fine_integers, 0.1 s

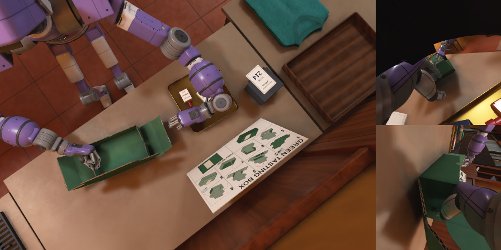R 550 -114 47, 89 0 -46, 1 100 1, 0, tips 14 39 123, 23 50 125, 6 50 124, -10 43 55. L 527 281 72, -2 -50 -86, 3 86 -50, 40, tips 15 -19 124, 24 -75 125, 6 -75 125, -10 -40 66. Base. Camera 711 245 1179, -14 6 -99, 42 91 0
55020,-11434,4691,154,20460,36,0,1417,3897,12348,2341,5043,12530,631,5021,12370,-995,4315,5533,52715,28143,7226,-570,-30260,8143,4046,1538,-1922,12432,2364,-7458,12524,640,-7478,12488,-995,-4017,6627,0,0,0

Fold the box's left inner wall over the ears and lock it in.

55004,-11684,3563,127,20295,-90,57,2156,7918,9844,1726,2909,11381,384,3151,11197,-993,4318,5525,52677,25803,7298,-542,-30091,8515,5267,1538,-1222,12432,2364,-8158,12524,640,-8178,12488,-997,-4064,6624,-2,3,3
